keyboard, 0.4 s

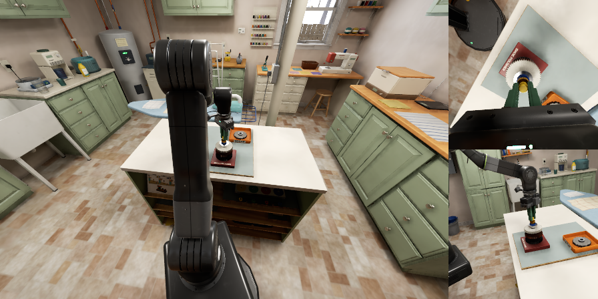R -1 489 643, 0 100 0, -54 0 84, 18. Camera 669, 0 67 74, 100 0 0

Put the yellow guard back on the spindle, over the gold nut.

> f6 s1 x18
